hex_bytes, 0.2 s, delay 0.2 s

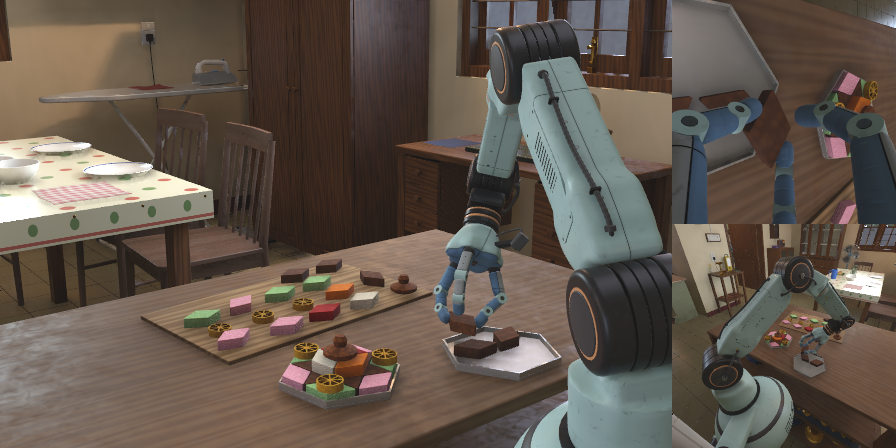R 193 476 1252, -27 74 -61, -94 -35 0, 37, tips 0 -30 146, 16 10 143, -26 16 147. Base. Camera 551, 0 25 97, 100 1 0

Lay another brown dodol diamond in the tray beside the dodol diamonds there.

8A66B786D88B852747D83800800800800800800800800800800800800
